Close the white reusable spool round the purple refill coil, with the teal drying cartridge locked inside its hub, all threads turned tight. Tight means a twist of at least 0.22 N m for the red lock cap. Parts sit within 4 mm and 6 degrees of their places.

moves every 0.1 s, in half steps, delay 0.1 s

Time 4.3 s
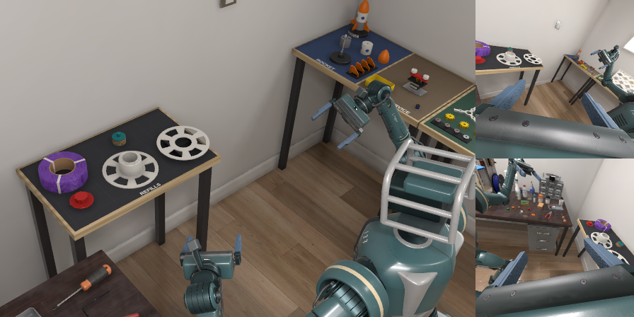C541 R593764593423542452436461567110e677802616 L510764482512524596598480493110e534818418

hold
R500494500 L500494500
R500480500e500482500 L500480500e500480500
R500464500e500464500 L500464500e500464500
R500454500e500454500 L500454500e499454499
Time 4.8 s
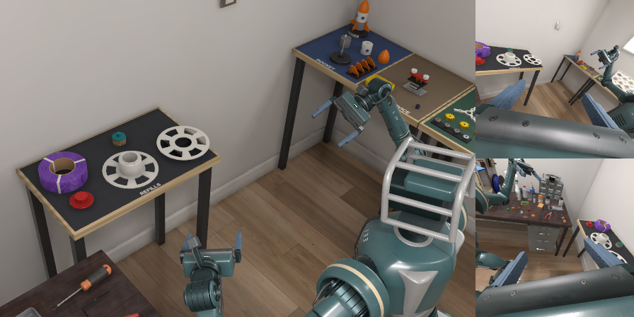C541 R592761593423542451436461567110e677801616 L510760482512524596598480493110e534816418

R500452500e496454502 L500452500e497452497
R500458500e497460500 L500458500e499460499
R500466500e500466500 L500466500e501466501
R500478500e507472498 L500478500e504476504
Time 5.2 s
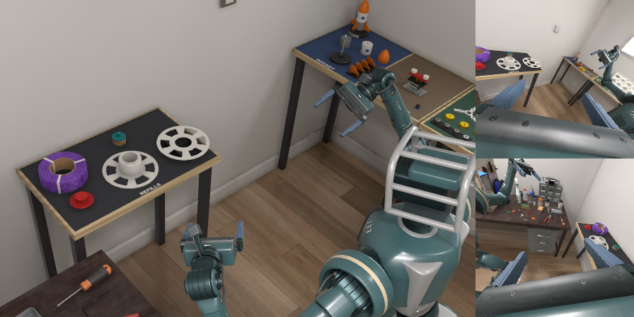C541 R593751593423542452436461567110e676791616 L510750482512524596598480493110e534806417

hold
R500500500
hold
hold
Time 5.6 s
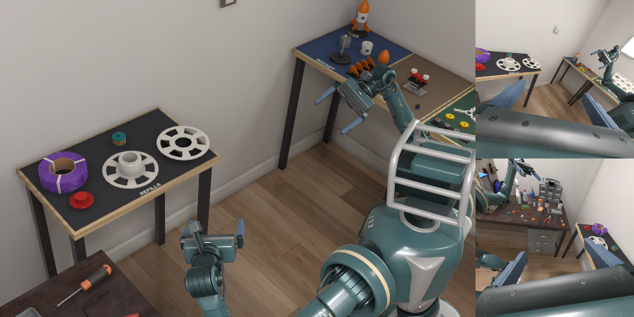C541 R593749593423542452436461567110e678787616 L510749482512524596598480493110e534804418

hold
B501500500
B505502500
B513504499
B521506499
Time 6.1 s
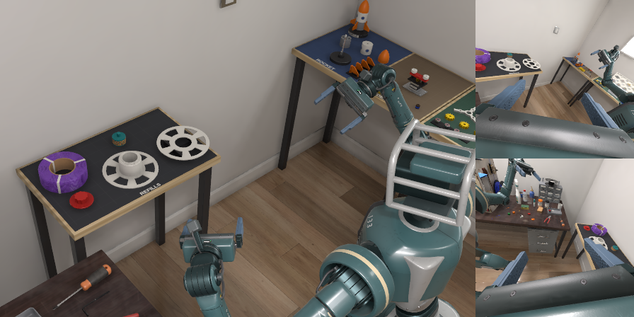C541 R592749593423542452436461567110e677787616 L509748483512524596598480493110e533803418

B528509498
B535511498
B541513497
B546514497
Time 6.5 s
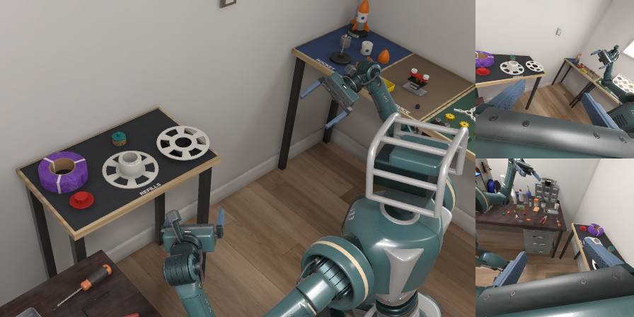C541 R580749600423542452437461567110e666787622 L496749490513524596598480492110e522803425

B552516497
B557517497
B560518496
B563519496
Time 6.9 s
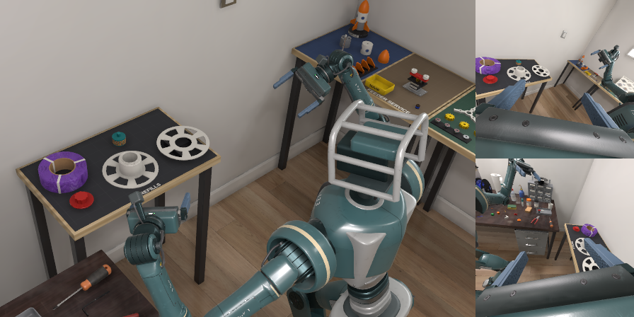C541 R559749612423542453438461568110e647787632 L474749503514524596598480491110e501803437

B565520496
B567520496
B567520496
B567521496
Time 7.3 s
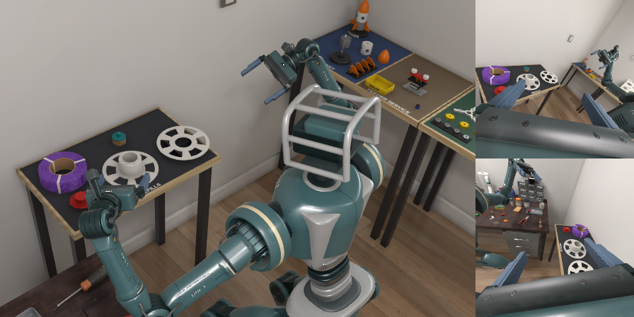C541 R534749628422542454438461568110e622787647 L448749520515524596597480490110e474803453

B565520496
B563519496
B560518496
B556517496
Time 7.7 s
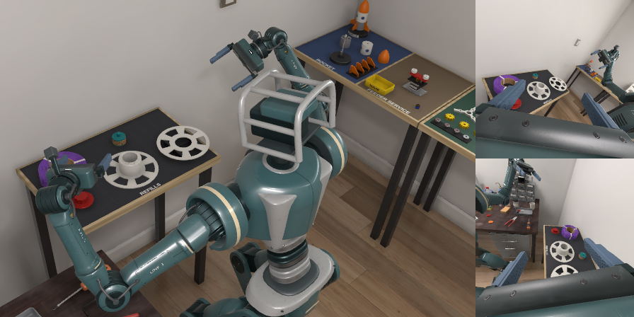C541 R509749644422542455439461569110e597787661 L422749537516524596597480489110e447803469

B552516497
B546515497
B541513498
B534510498
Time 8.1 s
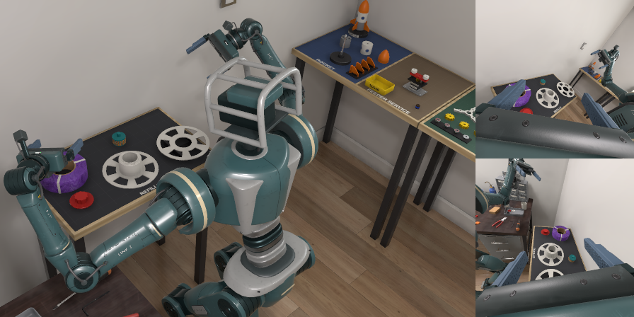C541 R490749656421542455440461570110e578787673 L402749550517524596597480488110e425803483

B528508498
B521506498
B513504499
B506502500
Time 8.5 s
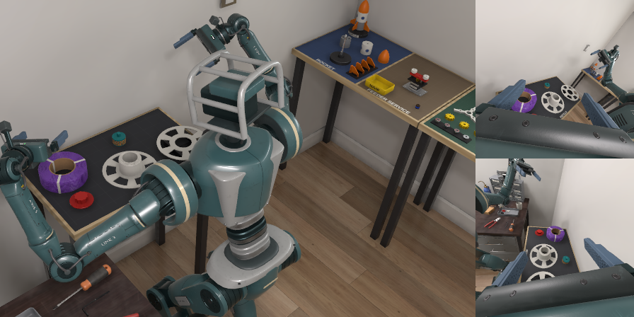C541 R480749662421542456440461570110e567787680 L391749557518524595597479487110e413803491

hold
hold
hold
hold
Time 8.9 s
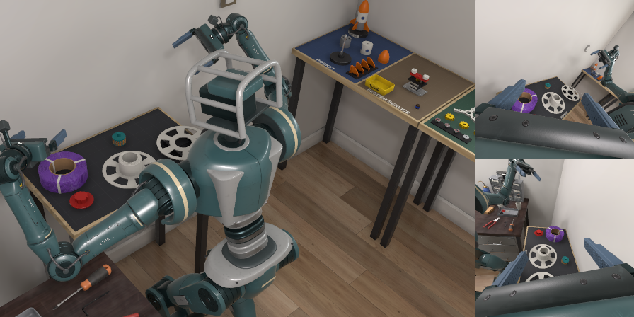C541 R480749662421542456440461570110e566787681 L391749557518524595597480487110e412803491

R476524503497512492460 L494530527489490498460
R451548504494524486460 L487560556476480497460
R442558504492530482460 L486570566473476497460
R444560506492530482460 L488570564473476497460
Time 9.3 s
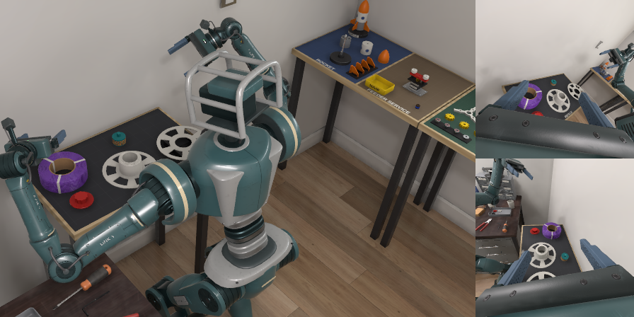C541 R473756663419547464446468578092e565788681 L389757565509535593597477499094e412804490

R446558506493530483460 L488572562473476497460
R446558506493530483460 L488572562473476497468
R446558506492528482460 L488572562473476497500
R449556505492528482500 L487570559474478496500
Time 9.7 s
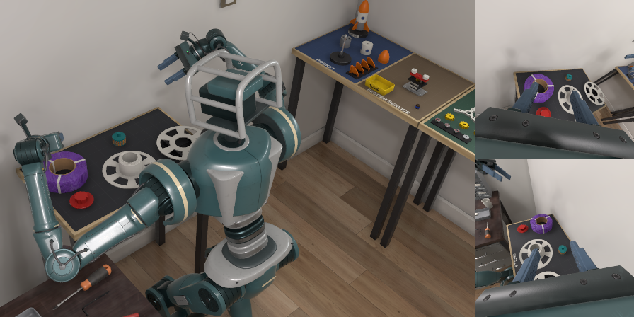C541 R461769664420556479462479590056e561788681 L386773579494553584595477522058e413800487

R462544503495522488500 L491554543481482497500
R476530503497514492500 L496534529487488499500
R480522501498512493500 L495530520490490499500e494456497
R482522502498512493500 L493528520490490499500e482516532
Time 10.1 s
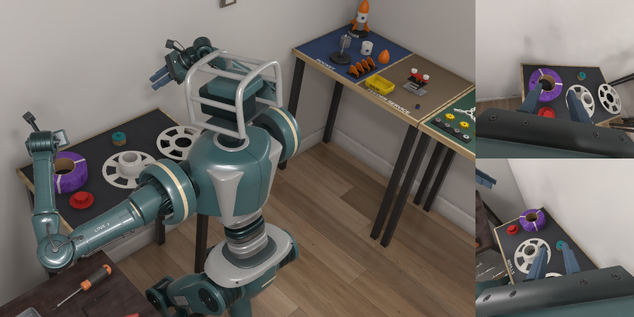C541 R453778665423563488474486595029e555789681 L384783588485565575591479536049e411785483

R479524503498512493500 L493528526490490499500e474546552
R468536503495516490500 L492542539483486498500e468548574
R456552504492524485500 L490562550476480497500
R449562505492528482500 L487572559473478497500
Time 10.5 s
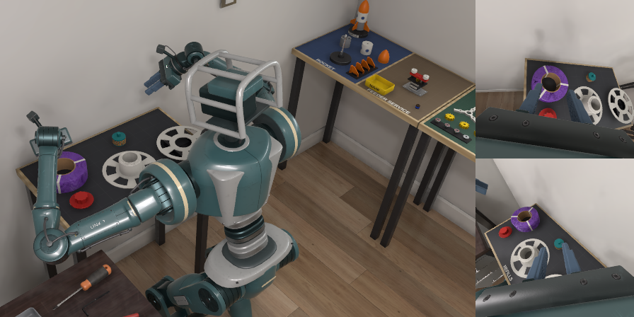C541 R447785665427568495484490598029e550789680 L383792595479573565586482547049e406791494

R449562505493530483500 L489574557473476497500
R451560504493530483500 L490574556474476498500
R451560504492528482500 L489576557474476498500
R451562504492528482500 L490570553476478497500
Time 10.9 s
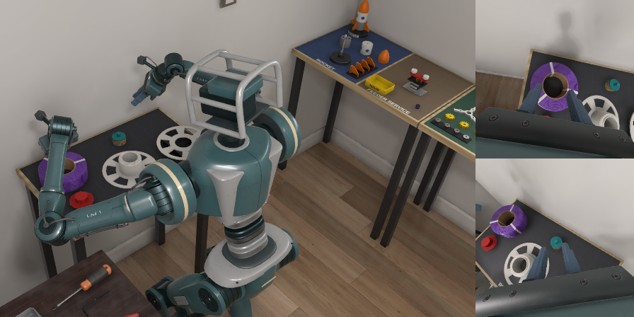C541 R436799666438578506506496600029e537790677 L380809608471585544576492565049e401799516

R452562505493530483500 L491560543477480498500
R453562504493530483500 L494538527487488499500
R452564502493528483500
R453560501493526483500 L500502500500500500500
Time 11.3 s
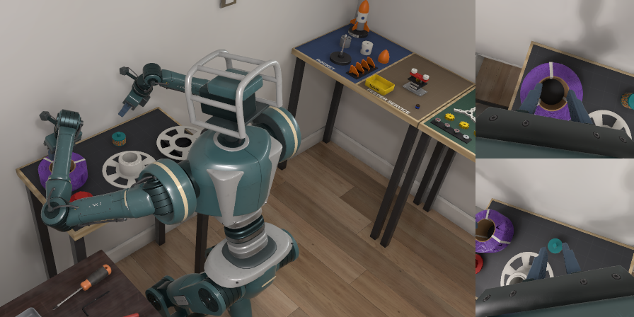C541 R425813667451586514527500596029e524790672 L378820616468590529568500574049e401802532

R459552504494524486500
R475532504497516492500 L500500500
R492512500
hold
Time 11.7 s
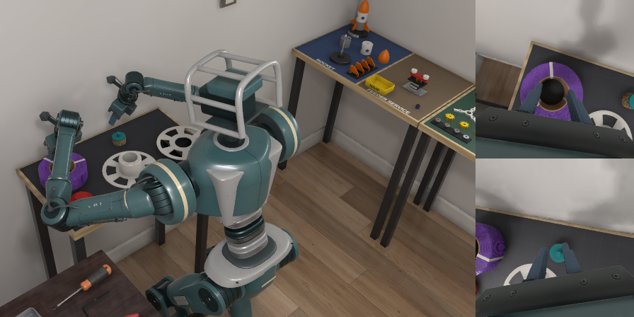C541 R418823668462591518541500591029e512790664 L378820616468590529568500574049e401802532

R500500500500500500500
R500500500
hold
hold
hold
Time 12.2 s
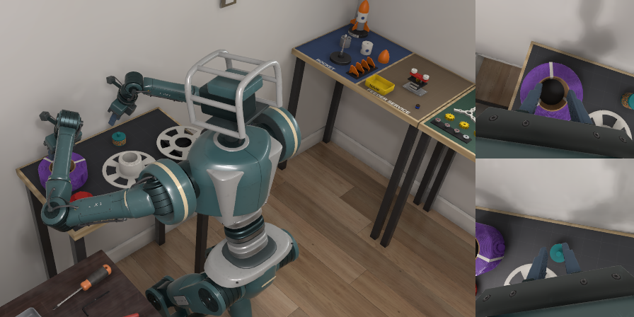C541 R418823668462591518541500591029e512790664 L378820616469590529568500574049e401802532

R510538498
R520572496
R515568498
R504542498
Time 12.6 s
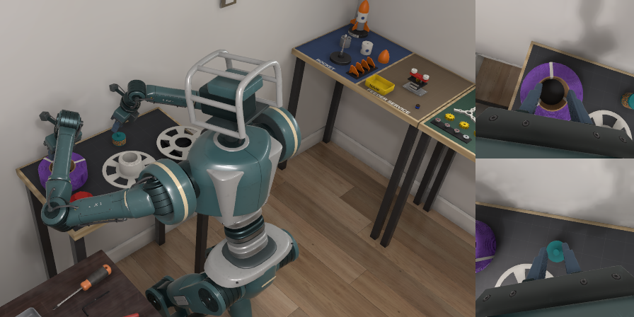C541 R421832667462591518541500591029e515795665 L378820616469590529568500574049e401802532

R499522499
R500512500
hold
hold
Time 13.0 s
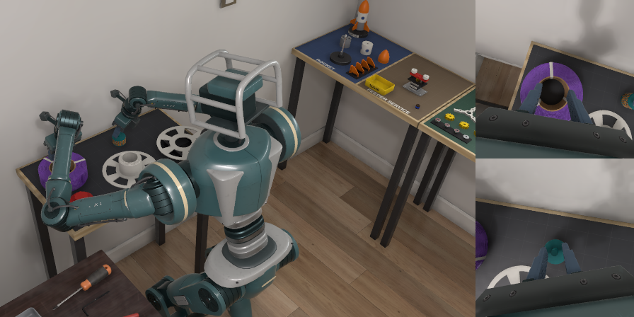C541 R421837667461591518541500591029e516798665 L378820616469590529568500574049e401802532

R500500500500500500480
hold
hold
hold
hold
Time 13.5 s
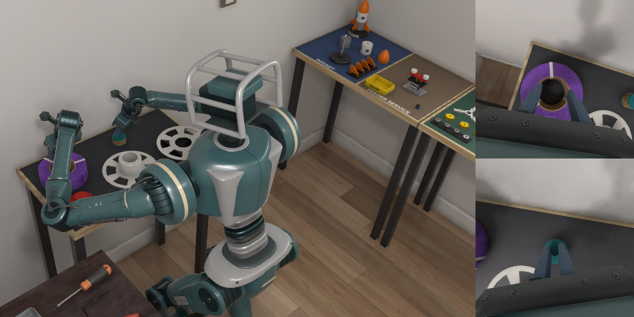C541 R421837667461591518541500591014e516798665 L378820616469590529568500574049e401802532

hold
R500500500500500500496
R500500500500500500504
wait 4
R500486500
R503472494
R513456474500496500500
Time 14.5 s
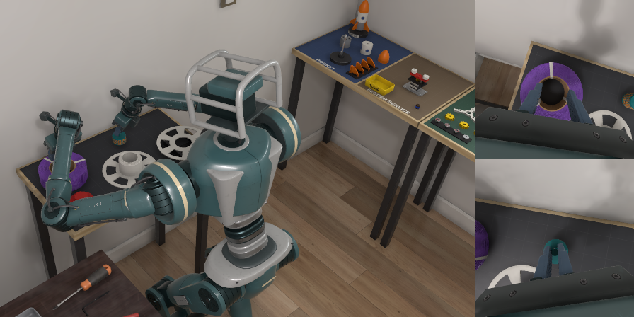C541 R421835667461591518541500591013e516797665 L378820616469590529568500574049e401802532

R526446451500492500500
R533444436500490500500e510494509
R536448430499488499500
R540462426499488499500
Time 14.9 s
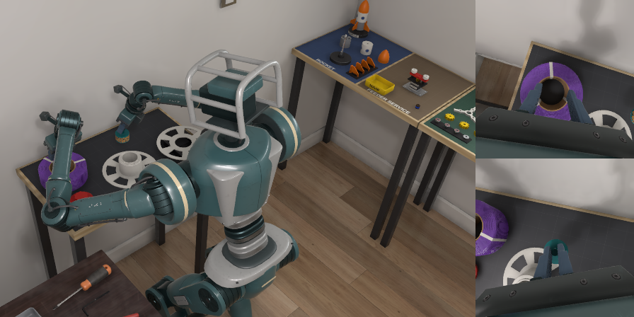C541 R426824656460590515535500594013e517795667 L378820616469590529568500574049e401803532

R541472421500488500500
R542486417500488500500
R542496417499488499500
R540504423499488499500
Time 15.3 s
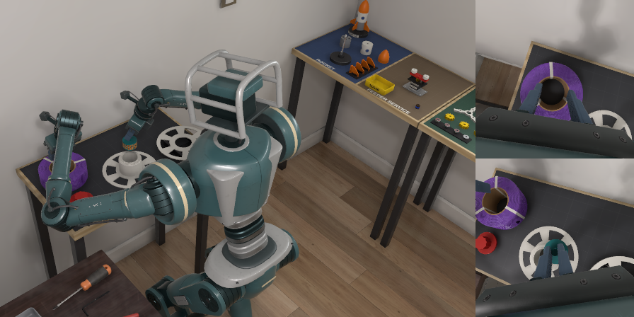C541 R435818638459590511527500596013e519795667 L378820616469590529568500574049e401803532

R535508432500490500500
R521506459
hold
hold
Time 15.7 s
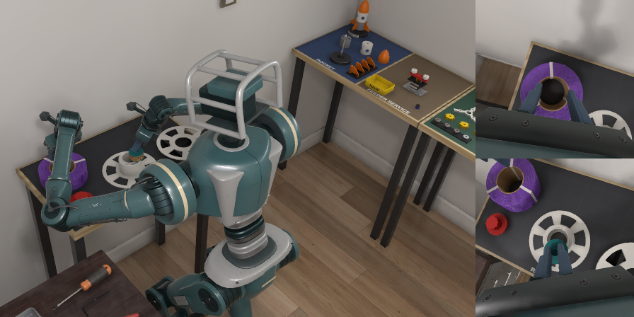C541 R442819626458590509521500598013e518797666 L378820616469590529568500574049e401803532

hold
hold
R479502508
R463506518
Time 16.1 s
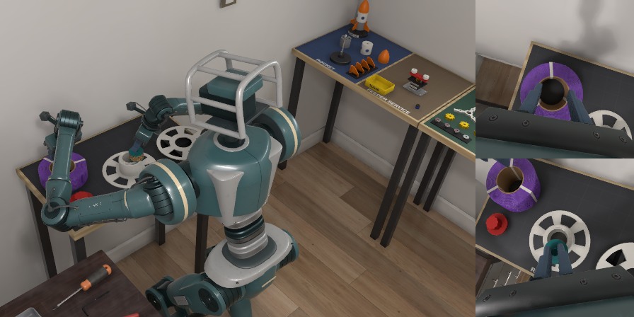C541 R441819627458590509521500598013e518797666 L378820616468590529568500574049e401803532

R467510516
R483512509 L501506499
R494520503500500500500 L507534495
R500530500 L511560494
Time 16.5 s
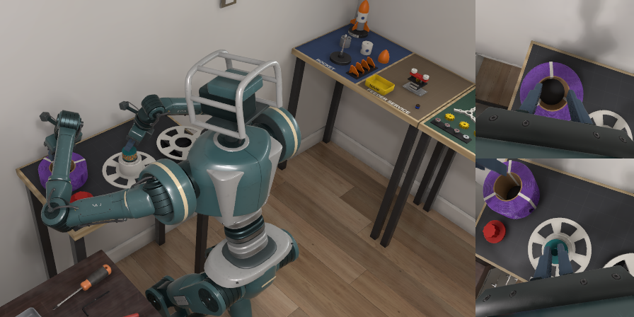C541 R435822630458590509521500598013e516797665 L378821615468590529568500574049e401803532

R500540500 L507560495
R500546500 L503540500
R500546500 L503524500
R500540500 L500512500500500500531
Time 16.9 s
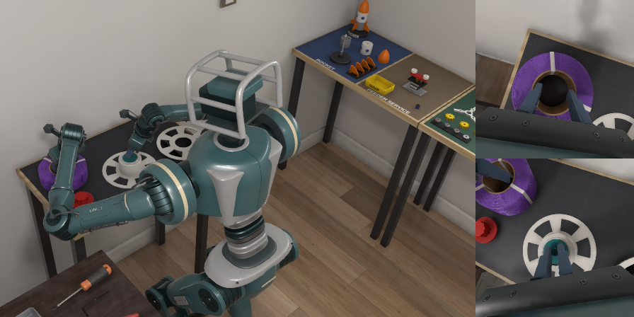C541 R435831630459591509521500598013e518801665 L380832615468590529568500574049e403807528

R500528500 L499502499
R500514500500500500510 L500496500
R500504500500500500505
hold
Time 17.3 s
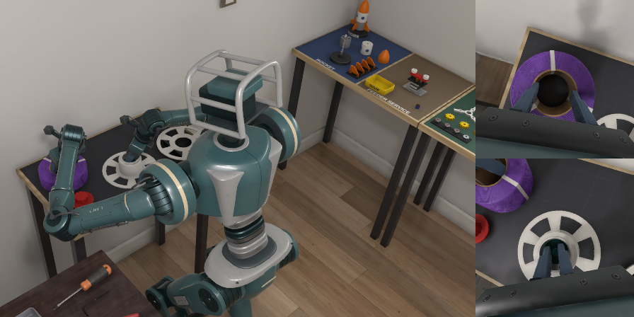C541 R435836630459591509521500598019e519804664 L380833615468590529568500574061e403808528

hold
L500496500
hold
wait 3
R501480499 L500482500
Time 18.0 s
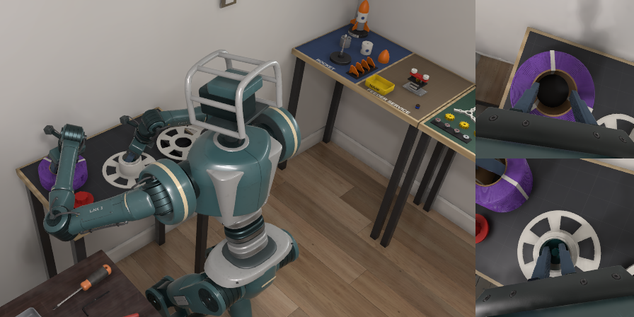C541 R435836630459591509521500598018e519804664 L380833615468590529568500574060e403808528

R501460499 L504466501
R501448499 L519446506501504501500
R506448505 L542436511501510501500
R529462531 L569442519501516501500
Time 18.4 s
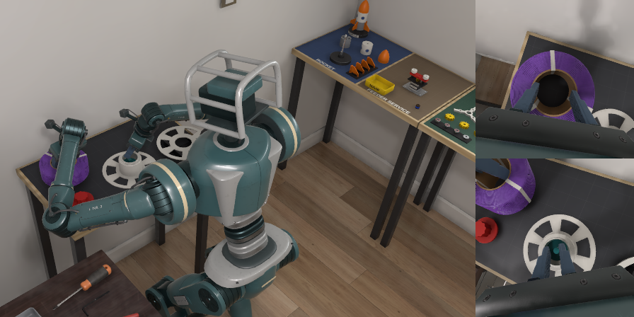C541 R435828630458591509521500598018e518801665 L382826616469590529569500572060e402806530

R554480559500502497511e557498535 L589456524500522500500
R569494576500504497500e578508538 L600462526500524500500e499488537
R572502578499504499500 L600460526500524500500e493472537
R575506578499504499500 L600460526500524500500e489458536
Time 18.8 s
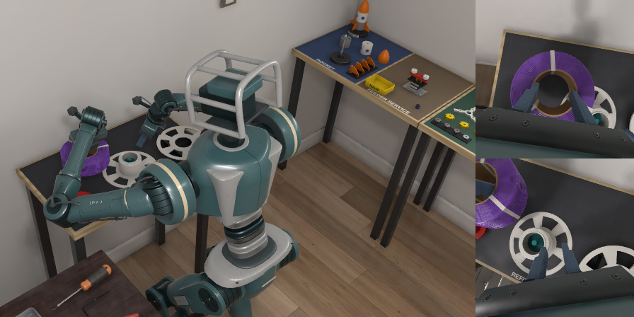C541 R447824643460591510523500597029e528799671 L402817621474590534580500560060e402803537

R574510580500504497500 L600466526500524500500e491450540
R574512580501504499500 L603468526503524500500e495450544
R572514578501504499500 L599470525503524500500e503458551
R572514578500504497500 L588474522500520500500e507466552
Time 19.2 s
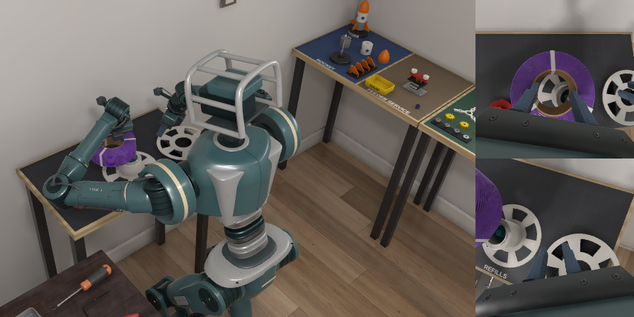C541 R463826661461591511526500597029e549800677 L424810627481590538590500544060e400794546

R571516577 L569482516500516500500e506462541
R571520577499504499500 L536490508e501474517
R569522576 L510494501
R563522570500504497500
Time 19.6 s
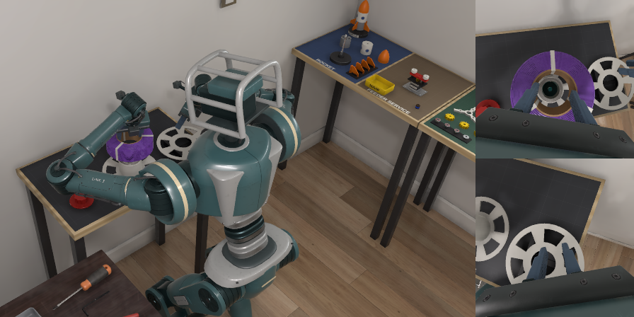C541 R479830678462592511528501596029e570798678 L436807630485590540593500536060e401787554

R553520558
R531510534
hold
R500500500
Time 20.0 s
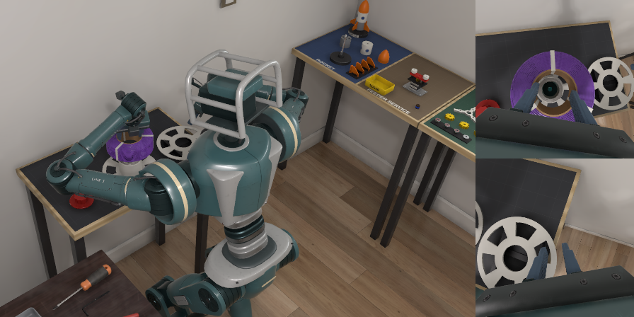C541 R489833688463592511530500595029e582796675 L436807630485590540593500536060e401787554

hold
R500500500500502500500
hold
hold
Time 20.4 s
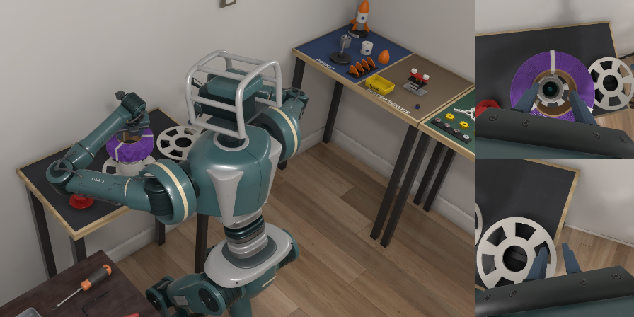C541 R488833688463592511530500595029e582796675 L436807630485590540593500536060e401787554

hold
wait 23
L501518496503500500500
L498540493504500501500
L498546493
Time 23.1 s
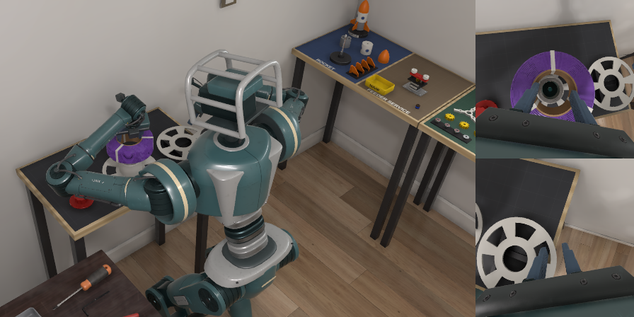C541 R488833688463592511530500595029e582796675 L436811630485590541593500536060e401788553

L500540497
L503534500
R500502497 L501530499
R497512492 L501536499
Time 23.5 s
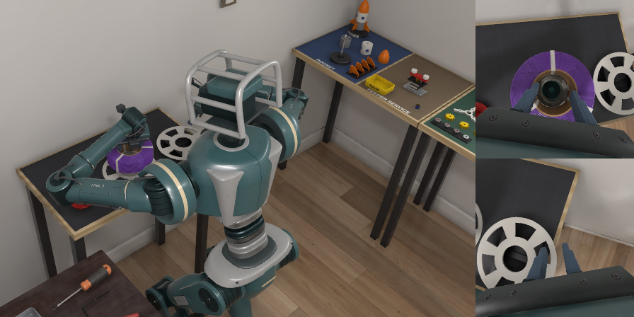C541 R488833688463592512531500595029e582796675 L436821630484590541593500536060e401793550

R496522486 L503542497
R498528490 L503532497
R500528497 L501510499500502500493
R500522500
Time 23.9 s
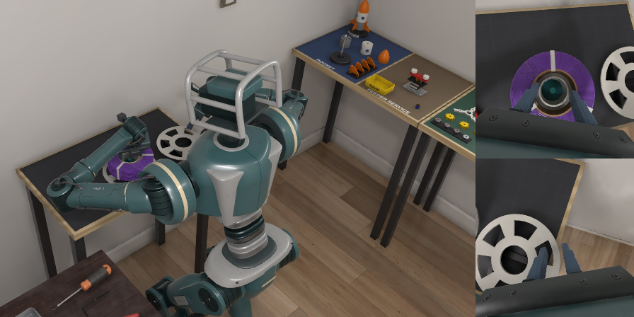C541 R488838686464592512530500595029e582797675 L436829629484590541593500536060e402798548

R501512499 L500492500
L500498497500500500500
R500500500
R500500500 L500502500
